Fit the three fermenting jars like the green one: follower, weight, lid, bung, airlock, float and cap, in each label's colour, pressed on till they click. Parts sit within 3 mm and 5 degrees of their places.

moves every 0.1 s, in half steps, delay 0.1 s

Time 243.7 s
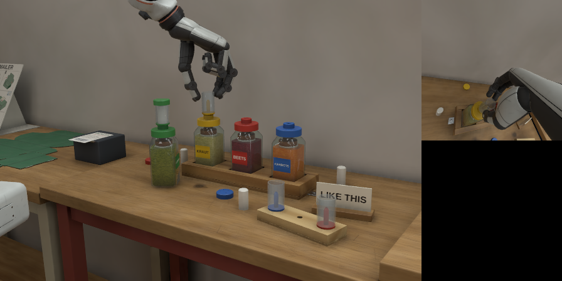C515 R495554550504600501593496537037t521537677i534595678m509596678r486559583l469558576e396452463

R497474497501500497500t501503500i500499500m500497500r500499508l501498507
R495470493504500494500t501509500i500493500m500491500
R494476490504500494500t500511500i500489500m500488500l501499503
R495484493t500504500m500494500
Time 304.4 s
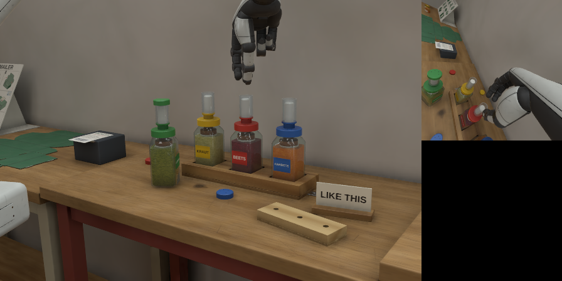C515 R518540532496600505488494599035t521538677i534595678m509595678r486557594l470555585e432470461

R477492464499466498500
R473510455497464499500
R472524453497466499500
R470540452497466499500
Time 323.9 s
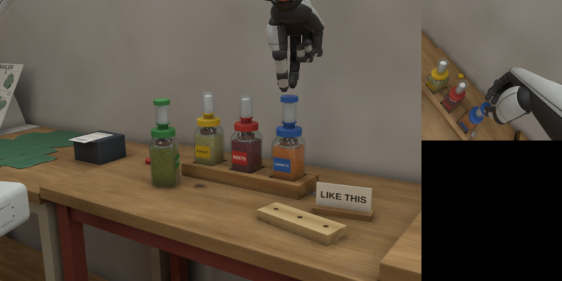C515 R541545516502600508534492594014t521549677i533584678m509584678r486557594l470556585e432469455

R503514497500502500500
R498508501
hold
hold
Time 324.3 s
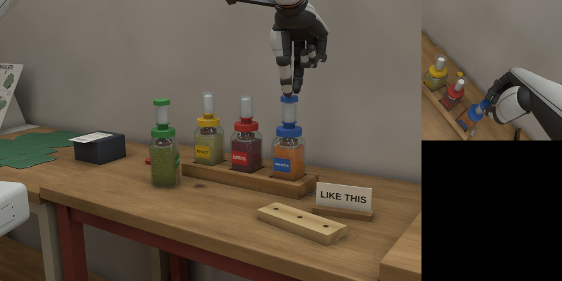C515 R542547516502600508534492593014t521549677i533584678m509584678r486557594l470556585e434470454

Rt500503500i500496500m500497500
R497498499t500505500i500494500m500495500
Ri500494500
Rt500505500i500493499m500495500
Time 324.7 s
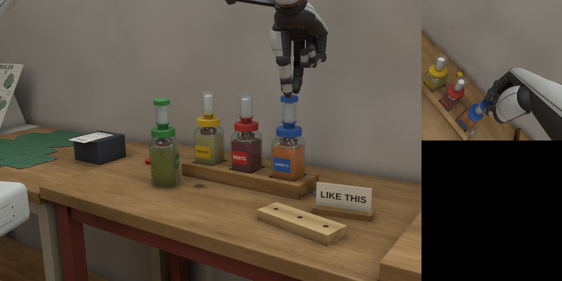C515 R542547516503600508534492594007t522552677i534580679m509581678r486557594l470556585e434470454

Rt500504500i500494499m500495500
Rt500504500m500495500
Ri500500501m500499500
R497506499t500504499i500499500m500499499r500500499l500500499
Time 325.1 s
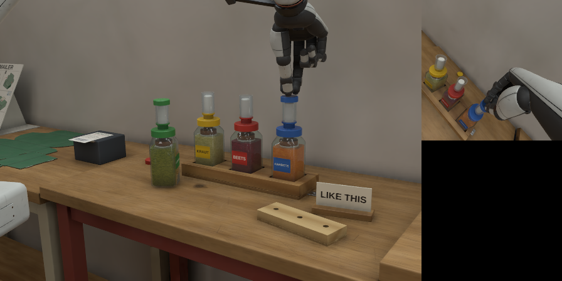C515 R542547516503600508534492594000t522557677i534574678m509575678r486557594l470556585e434470454

R497514499t500507497i499496498m500497498r500500496l500500497
R497524499t501510497i499494498m500495498l501500496
R497536499r500500496l501501496
R498550501r500500496l501501496
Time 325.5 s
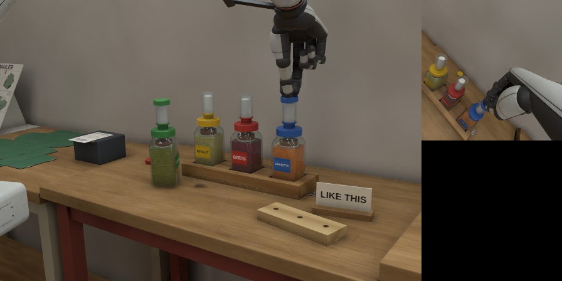C515 R542548515503600508534491593000t522560676i534573678m509573677r486557590l470556581e434470454

R498562501r500500496
R499564503i498494498r500501496l501501497
Rr500501496l500501497
R500564504
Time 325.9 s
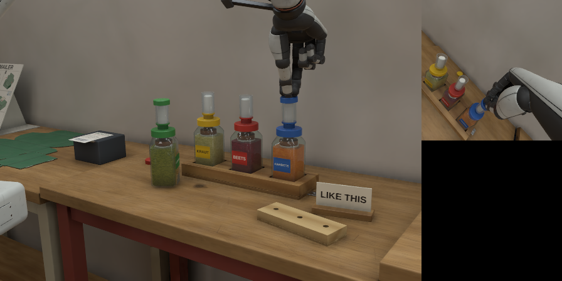C515 R541548515504600509535490593000t522561675i534574678m509573677r486558585l470557577e434470454

Rr499501496l500501497
R501562504
R501548504l500501497
R500532504r500502498l500501498
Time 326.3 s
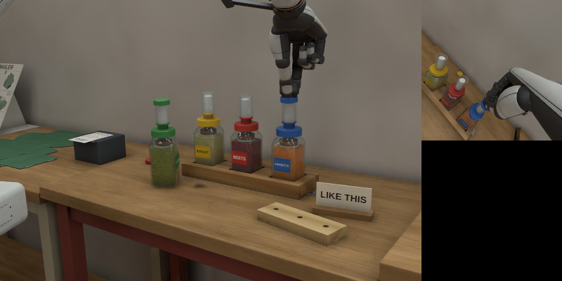C515 R541548515503600509535491593000t522561675i534574678m509573677r486558581l469558574e434470454

R500518504
R500504504
R500494504m500496498r500502499
R499484503i499495498
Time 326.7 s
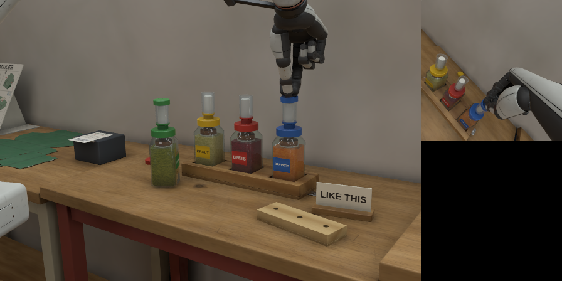C515 R542548515502600508534492594000t522560676i534573678m509573677r486560580l469559572e434471454

R498484501t500502498i500501499m500502499r500499502l501499502
R497486499t500490500i502514502m500511501r500498505l501498504
Rt499483501i500517500m500517501r500495510l501497510
Rt499482501i500515500m500515501r500498511l501498506
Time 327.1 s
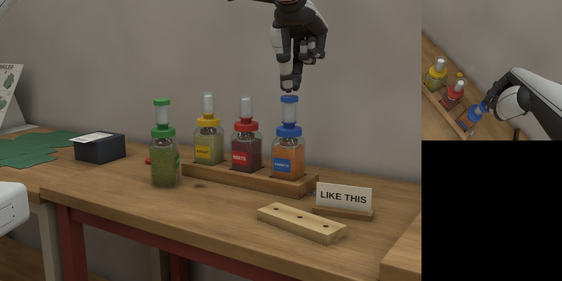C515 R542545516502600508534492594002t522556675i535580679m509579677r486559583l469558575e433470454

Rt500489501l500499504
R497498499r500501505l500500502
Rl500500502
Rl500500502
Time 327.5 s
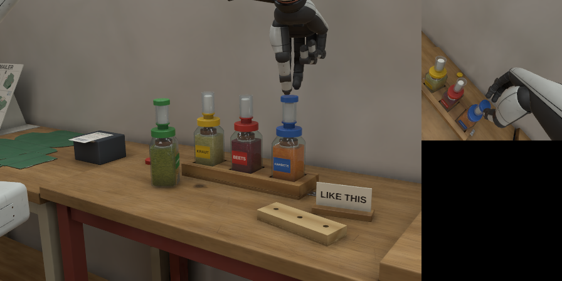C515 R542545516503600508534492594028t521542677i534591678m509591678r486557594l469556582e433470454

Rl501500502
R496498500
hold
Rl500499501
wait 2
R497506499t500506500i500495500m500496500
R497512499
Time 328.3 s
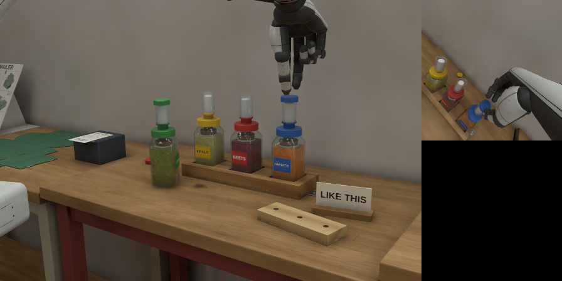C515 R542545516503600508534492594028t521541677i534591678m509591678r486558594l470555585e433470454

Rt500506500i500495500m500496500
Rt500505500i499495500m500496500
Rt500505500i500495500m500496500
Rt500505500i500495500m500496500
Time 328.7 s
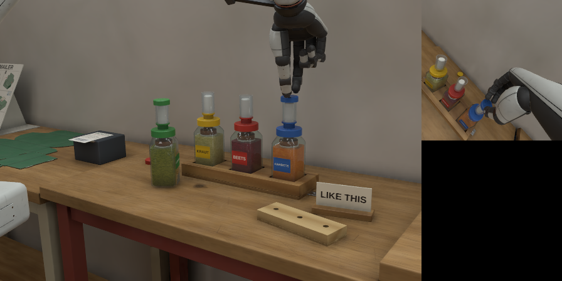C515 R542547516503600508534492594016t522548677i534585678m509586678r486558594l470555585e433470454

Rt500505500i500494500m500495500
Rt500505500i500494500m500496500
Rt499505500i500494500m500495500
Rt499505499i500495499m500495500
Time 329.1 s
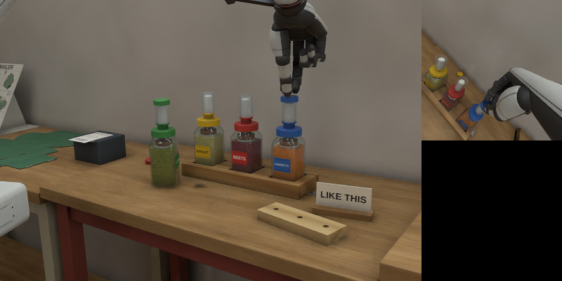C515 R542547516503600508534492594004t522554677i534578678m509580678r486558594l470555585e433470454

Rm500495500
R497500499t500501500i500499500m499500500
R497506499t501503499i499498500m500500499r500500498l501501499
R497514499t501508498i499496499m500498499r500500496l501501497
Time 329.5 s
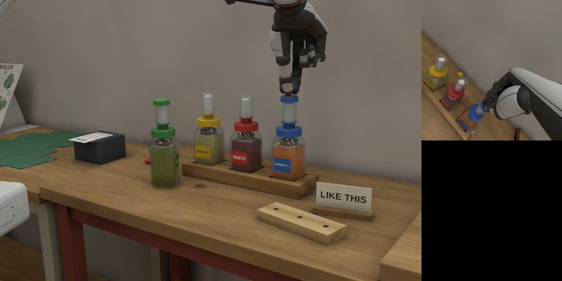C515 R542547516503600508534492594000t521558676i534574678m509575678r486558594l470555585e433470454

R497524499t501510496i498495498m500496498l501501496
R497538499t501509497i499495498r500500496l501501496
R498552501500500500500r499500496l501501496
R497566499r499500496
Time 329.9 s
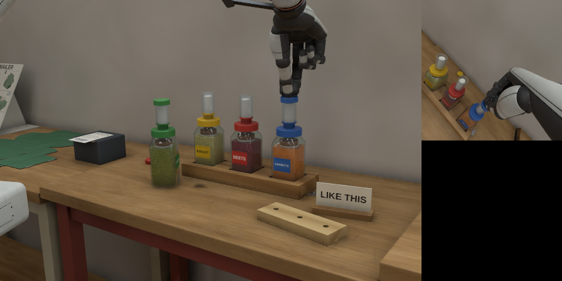C515 R542548515503600509535491593000t521562675i534574678m509575677r486558590l470556581e433470454

R498568501r500501496l500501497
Rr500501496l500501497
Rr500501496l500501497
R499568503
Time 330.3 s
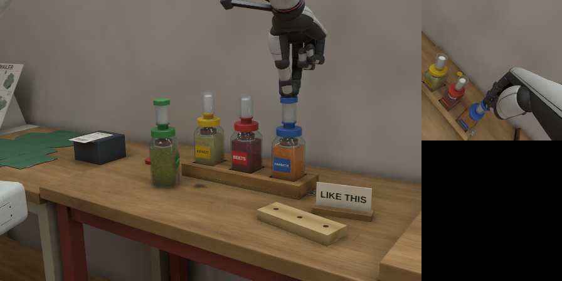C515 R541548515504599510535489593000t522563675i534574678m509575677r486558585l470558577e433470454

R499564503r500501496l500501497
R501550502
R501532504
R500516504r499502499
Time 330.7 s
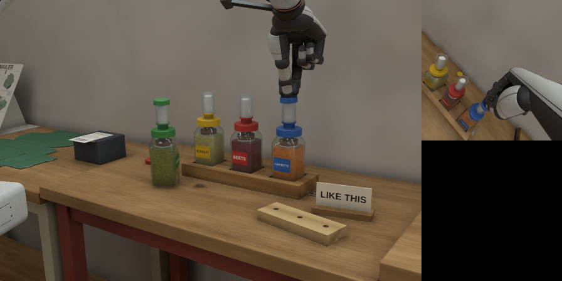C515 R541548515504599509535490593000t522563675i534574678m509575677r486559581l469559573e433470454

R500502504
R499492503r499502499
R498484501
R496480501t501501499i499501499m500502500r500499502l501499502
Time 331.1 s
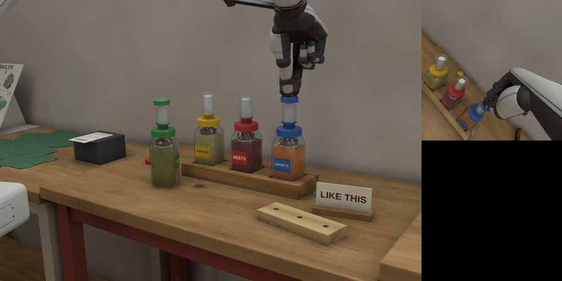C515 R542548516502600508534492594000t521561675i534573678m509575677r486560580l469559573e433470454

R496486500t500489501i500510501m500510501r500499505l501497508
Rt500481501i501515500m500515501r500497512l501498506
R497498499i500515500m500513501l501498509
hold
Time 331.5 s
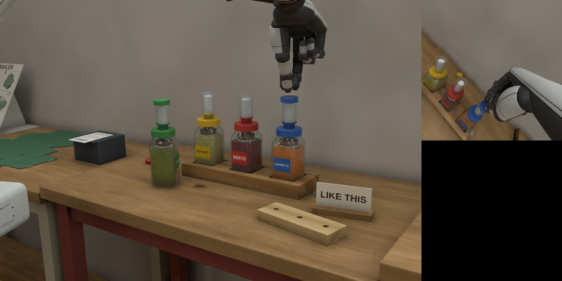C515 R542545516503600508534491593008t521553676i534581678m509584677r486559586l469557578e433470454

Rt500496500m500503500r500500503l501498504
R497500499t500506500i500497500m500497500r500500502l500500502
R497506499t500506500m500495500
R497510499
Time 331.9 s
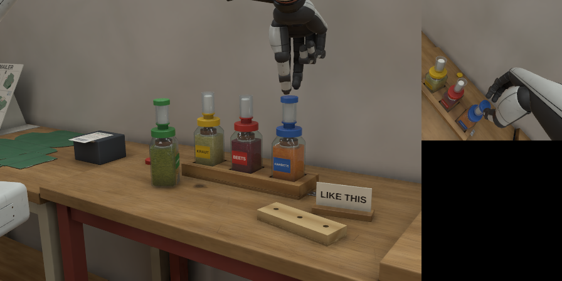C515 R542545516503600508534491593026t521543676i534590678m509591678r486557593l470555584e433470454

R498508501t500504500i500496500m500495500
Rt500504500i500496500m500495500
R497498499i500496500m500495500
Rt500504500i500496500m500495500
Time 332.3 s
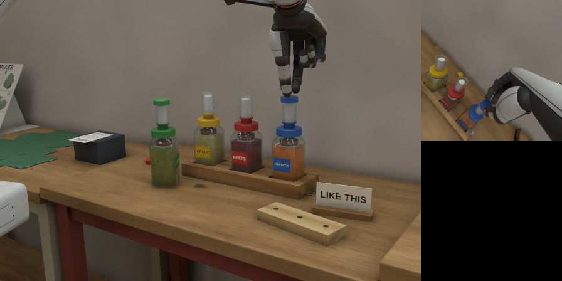C515 R542547516503600508534491593013t521550676i534584678m509584678r486557594l469556585e433470454

Rt500504500i500496500m500495500
Rt500504500i500496500m500495500
Rt500504500i500496500m500495500
Rt500504500i500496500m500496500
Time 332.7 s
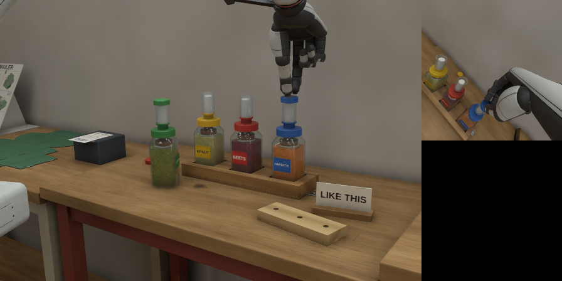C515 R542547516503600508534491593002t521555677i534580678m509577678r486557594l469556585e433470454

Rt500504500i500495500
Rt500500499i499500500
R497504499t500504498i499498499m500497498r500500499l501500499
R497510499t500508498i499497499m500495498r500500496l501501496
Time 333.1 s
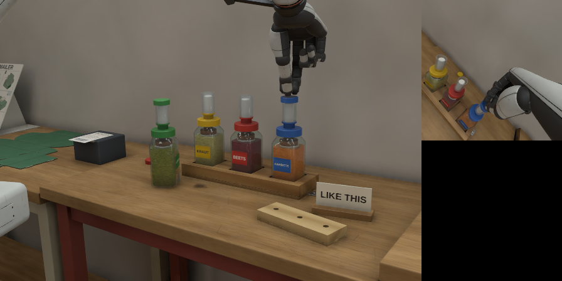C515 R542547516503600508534491593000t522558677i534575678m509574678r486557594l469556585e433470454

R498512501t501511497i499495498m500495497
R498512501i499496499r500500496l501501496
R499512503m499495498r500500496l501501497
R500512504r500500496l501501497
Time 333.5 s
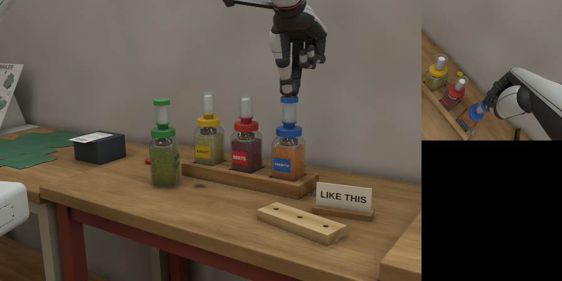C515 R542548515503600508534491593000t522561676i533574677m509573677r486557590l470557581e433470454

R500512506r500501496l500501497
R500512506r500501496l500501497
Rr500501496l500501497
R498510505t501508497m500496498r500501496l500501497
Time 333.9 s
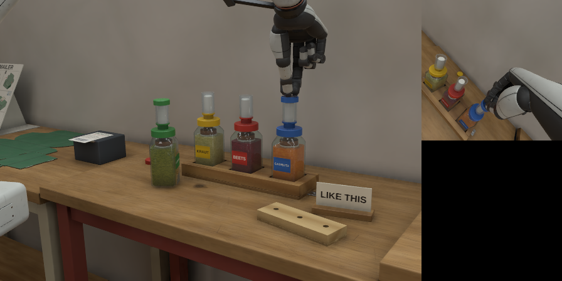C515 R542548516503600508535491593000t522560676i533574678m509572678r486558585l470558577e434470455

R497498503i500497499r500501497l500501497
R499484503r499501497
R497478497t501504498i500498499m499498498r499501497l500501497
R494484491t500500499i500501500m499500500r499502499l501500500
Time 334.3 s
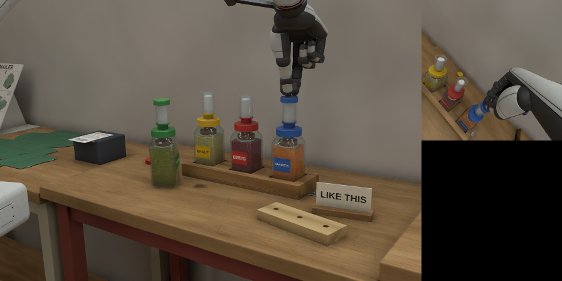C515 R542547517503600508534492593000t522560676i534574678m509572678r486559581l469559573e434471455

Rr500501502l501499502
Rt500501500r500500504l501498504
Ri500499500m501499500r500499504l501498504
Rt500504500m501498499r500499504l500499503
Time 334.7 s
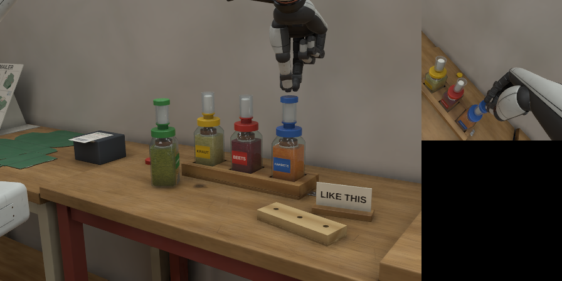C515 R542545516503600508534491593000t522559675i534575678m508573678r486560582l469559574e433470454

R494494502t500506499i499498499m500497498l501499502
R477482513500492500500t500498500i500504500m500505500r500499503l501500502
R457468528497484499500t499483501i501515501m500518501r500498504l501498504
R434470544497482499500t499472501i501522501m501527502r500498505l501498505
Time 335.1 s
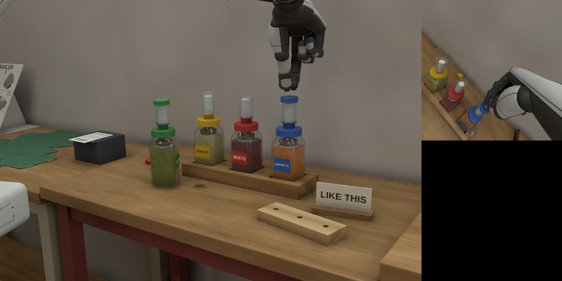C515 R540544517503600509532491594000t522560676i533576678m508574678r486559586l469557578e432469455

R418480554497480499500i500522500m500523500r500498505l501498504
R412492559496480501500r500500503
R412498561498482501500r500500503l500500502
R412504561499484503500r500501502
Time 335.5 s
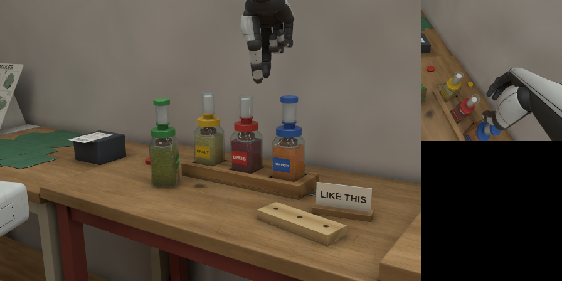C515 R524539528503600507518493598045t521533677i534600678m509600678r486556592l470555583e424463457

R410506560499484503500l500501502
R412510559498484501500
R412514559498482501500
R414522558499482503500
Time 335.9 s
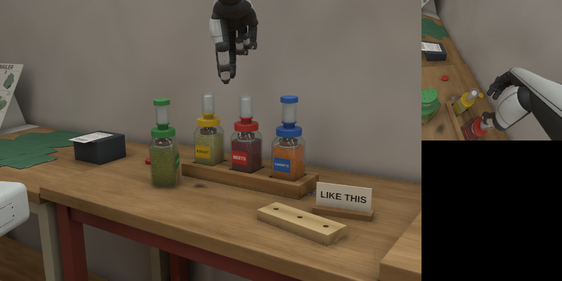C515 R505541542502600505506495600048t521532677i534601678m509601678r486557594l470555585e415459460

R414526558499484503500
R415532558500484500500
R417534557500484500500
R420540554501486502500
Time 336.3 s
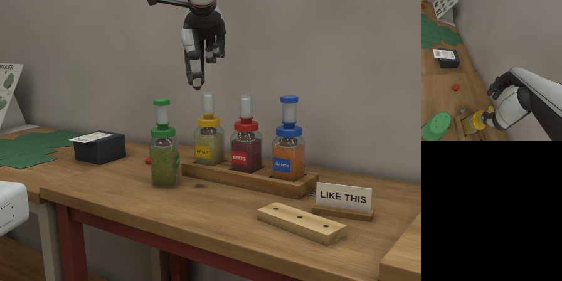C515 R486547555501600504493496600048t521532677i534601678m509601678r486557594l470556585e410457464

R424548552501486502500
R429556548500486500500
R432564547500486500500
R437574542501486502500
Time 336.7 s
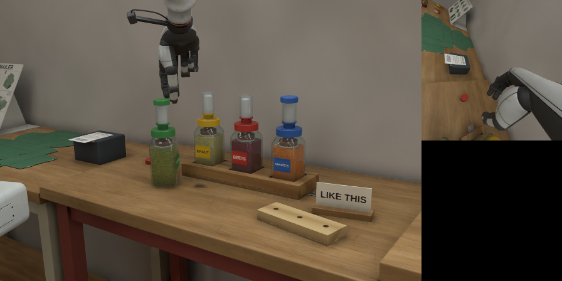C515 R469558567501600503482498598048t521532677i534601678m509601678r486557594l470556585e407458469

R446580537501488502500
R454588531500488500500
R465592525500490500500
R474596517500492500500
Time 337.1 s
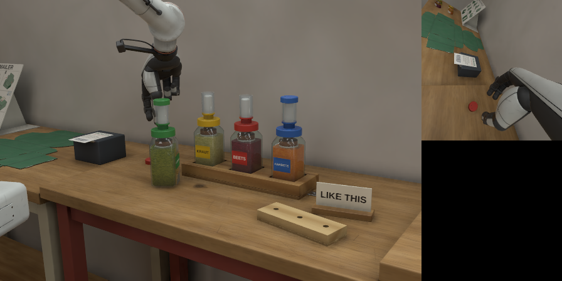C515 R457576576500600501472499596048t521532677i534601678m509601678r486557594l470556585e409463478

R482594509502492499500
R493574503
R499552498503498501500
R501524497
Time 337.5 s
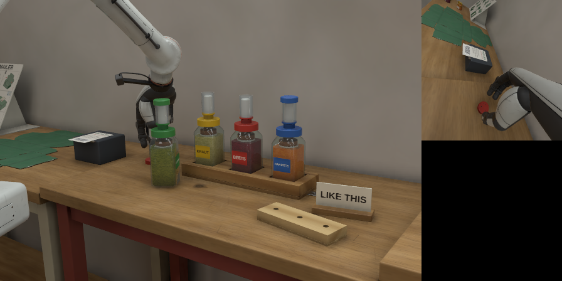C515 R453596579500600501467499594048t521532677i534601678m509601678r486557594l470556585e414470485

hold
R499498498
hold
hold
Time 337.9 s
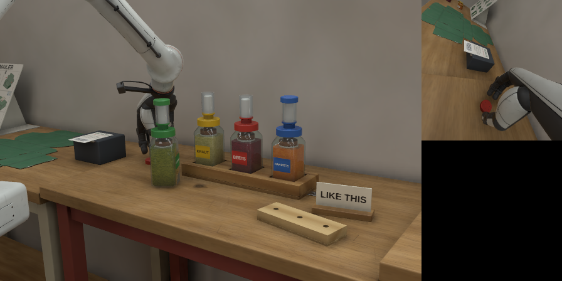C515 R453599579499600501466499594048t521532677i534601678m509601678r486557594l470556585e415471487

hold
R502498499
hold
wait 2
R499510498
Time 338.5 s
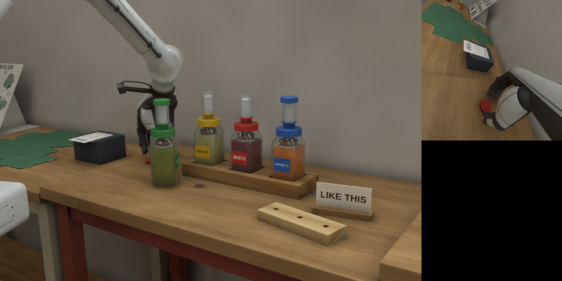C515 R453599579499600501466498594048t521532677i534601678m509601678r486557594l470556585e416471487

R499522498
R499524498
R499516498
R499508498
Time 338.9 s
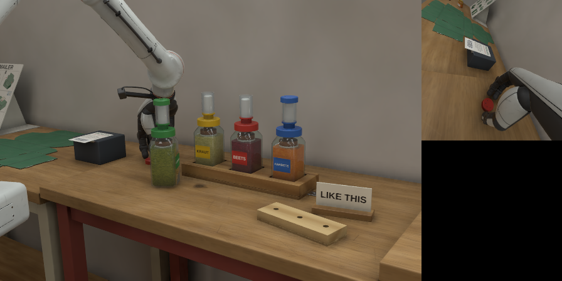C515 R453603579499600501466499594048t521532677i534601678m509601678r486557594l470556585e417473488

Rt500506500i500495500m500495500
Rt500507500i500489500m500489500
Rt500506500
Rt500507499i500495500m500495500
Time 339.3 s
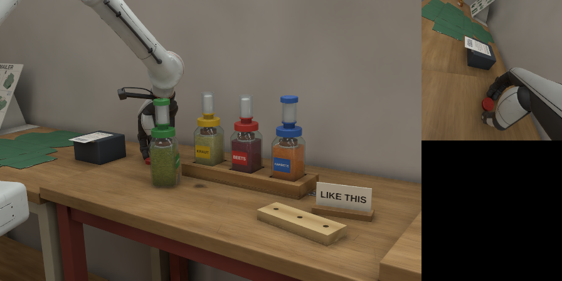C515 R454603579500600501466499594042t522533677i534597678m509597678r486557594l470556585e417473488

Rt500507499i500498500m500498500
hold
Rt500503499
Rt500506499i499498499m500498499r500500498l501500498
Rt500508498i499497499m500497499r500500496l501500496
Rr500500496
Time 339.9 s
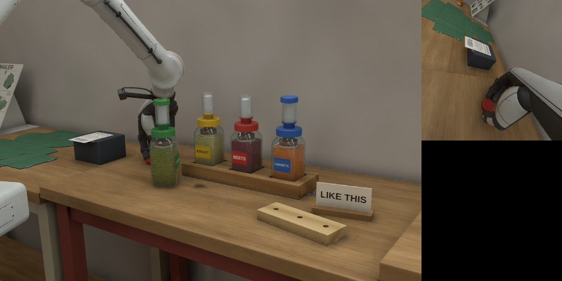C515 R454603578500600500466500594034t522535677i533591678m509590678r486557593l470556584e417473488

R497502499r500500496l501501496
R497494499r500500496l501501496
R497476499r500500496
R499454496r500501496l500501497
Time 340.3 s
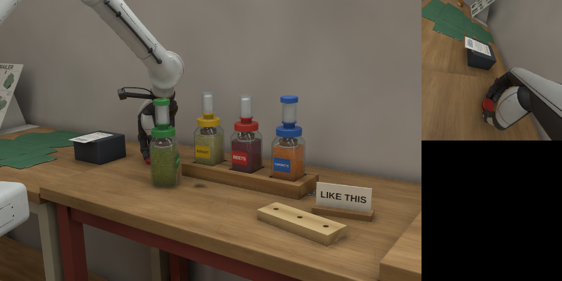C515 R453602579500600501466499594033t521536676i533591678m509590678r486557587l470557579e417473488

R502432495r500501496l500501497
R508416493
R514402488m500497499r499501498l500501498
R521398483
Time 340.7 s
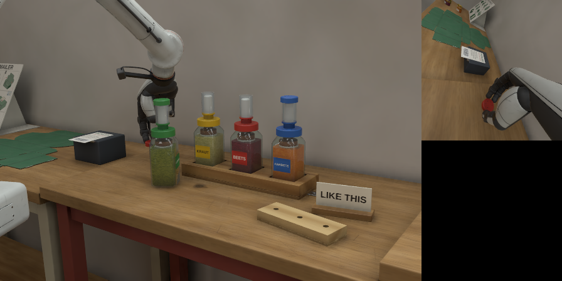C515 R455587578500600502466498594033t521537676i533591678m509590678r486558583l470558575e413468483

R528404478498500501500r499502498
R537408474
R545414467
R552420462
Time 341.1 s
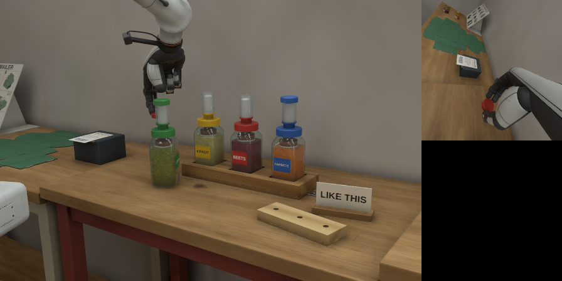C515 R462566573500600502466498594033t521537676i533591678m509590678r486559582l469559574e410462476

R558426457
R565432452
R569442451
R574452449
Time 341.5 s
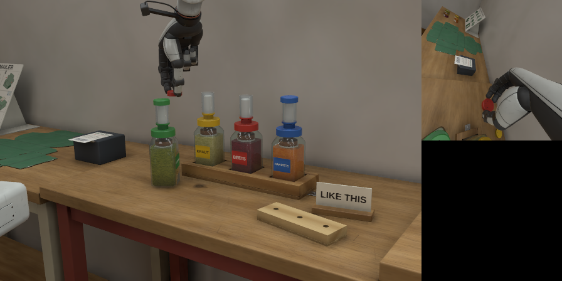C515 R475551564500600502466498594033t521537676i533591678m509590678r486560582l469559574e412461471

R577460445
R578466443497500499500
R582472441
R582480441
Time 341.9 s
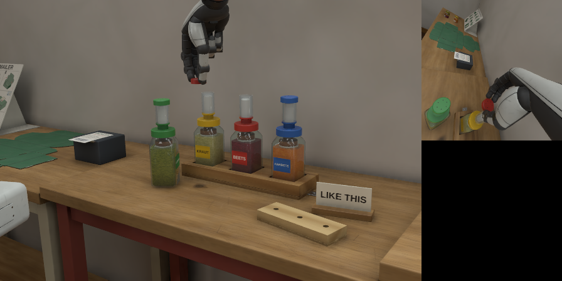C515 R492542552500600502466498594033t521537676i533591678m509590678r486560582l469559574e419464468

R584490440
R582500441
R577510445
R564522455
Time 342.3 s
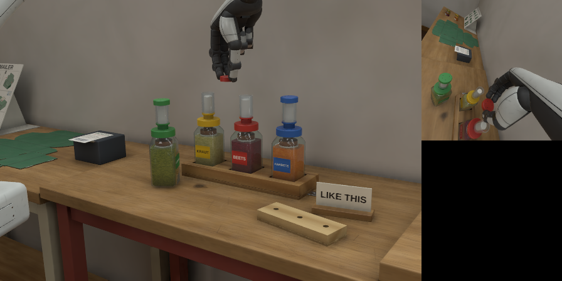C515 R510541539499600502466498594033t521537676i533591678m509590678r486560582l469559574e431471467

R547530466
R519530484
R503520497
hold
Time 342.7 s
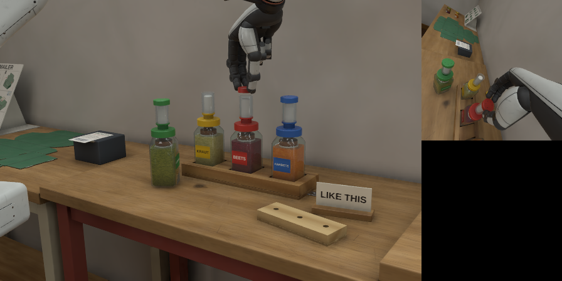C515 R519547534499600501466498594033t521537676i533591678m509590678r486560582l469559574e439479466

R497500499
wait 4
R496498500
hold
hold
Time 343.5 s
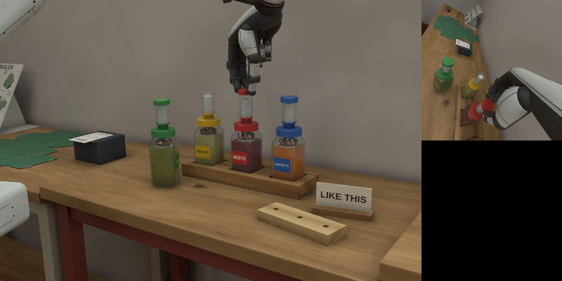C515 R519548534500600501466499594033t521537676i533591678m509590678r486560582l469559574e438479466

hold
R498496494515500505500
R498496490529500508500
R501500487527500508500
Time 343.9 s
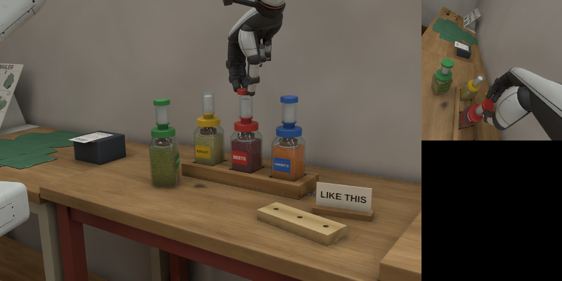C515 R519548534498600508466491594033t521537676i533591678m509590678r486560582l469559574e439479465

R501504491520500507500
R497504499
R494500502
R494500507487500494500
